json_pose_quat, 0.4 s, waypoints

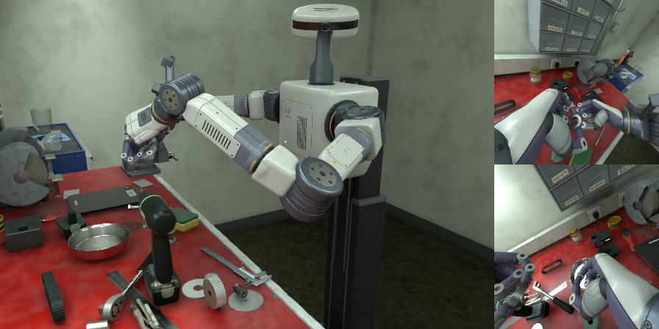R 593 -13 213, 19 83 -52, 90 -36 -24, 0, tips 18 38 106, 19 50 108, 7 44 68, -10 42 60, -22 40 54. L 570 26 294, -32 -74 -59, -94 30 14, 14, tips 17 -25 107, 18 -64 109, 6 -44 63, -10 -42 56, -22 -41 51. Base. Camera 781 1040 526, -41 -86 -30, -90 43 -1
{"right": {"position": [0.593, -0.013, 0.213], "rotation": [0.359, -0.752, -0.439, -0.336], "gripper": 0.000, "thumb": [0.018, 0.038, 0.106], "index": [0.019, 0.050, 0.108], "middle": [0.007, 0.044, 0.068], "ring": [-0.010, 0.042, 0.060], "little": [-0.022, 0.040, 0.054]}, "left": {"position": [0.570, 0.026, 0.294], "rotation": [0.398, 0.552, -0.701, 0.212], "gripper": 0.014, "thumb": [0.017, -0.025, 0.107], "index": [0.018, -0.064, 0.109], "middle": [0.006, -0.044, 0.063], "ring": [-0.010, -0.042, 0.056], "little": [-0.022, -0.041, 0.051]}, "base": [0.000, 0.000, 0.000]}

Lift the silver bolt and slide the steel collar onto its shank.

{"right": {"position": [0.594, -0.012, 0.212], "rotation": [0.358, -0.752, -0.439, -0.336], "thumb": [0.018, 0.040, 0.105], "index": [0.019, 0.049, 0.106], "middle": [0.006, 0.044, 0.067], "ring": [-0.010, 0.041, 0.059], "little": [-0.021, 0.040, 0.054]}, "left": {"position": [0.571, 0.027, 0.294], "gripper": 0.000, "thumb": [0.016, -0.030, 0.104], "index": [0.020, -0.050, 0.101], "middle": [0.006, -0.045, 0.063], "little": [-0.021, -0.040, 0.052]}, "base": [0.005, -0.098, 0.129]}
